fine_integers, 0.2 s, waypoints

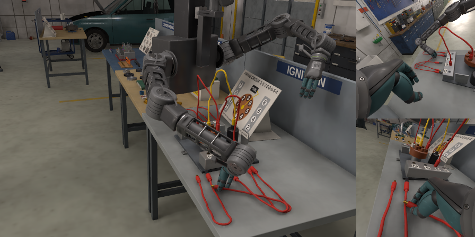R 525 -310 821, -20 -15 -97, -59 81 0, 10, tips 15 34 124, 21 59 126, 4 59 125, -13 54 122. L 571 132 1110, -12 -5 -99, -41 91 1, 28, tips 15 -25 124, 21 -69 125, 4 -68 125, -13 -68 122. Base. Camera 1126 -1072 1500, -68 62 -39, 66 75 2
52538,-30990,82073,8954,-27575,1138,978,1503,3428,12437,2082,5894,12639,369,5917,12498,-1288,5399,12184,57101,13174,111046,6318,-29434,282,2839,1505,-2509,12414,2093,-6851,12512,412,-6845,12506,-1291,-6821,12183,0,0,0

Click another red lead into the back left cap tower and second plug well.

52555,-31006,82084,8951,-27577,1147,0,1698,5138,11834,2017,4601,12214,396,5552,12329,-1263,5208,12120,57098,13160,111020,6317,-29432,283,2839,1522,-2516,12416,2050,-6831,12507,405,-6899,12519,-1290,-6838,12188,-5,-6,0
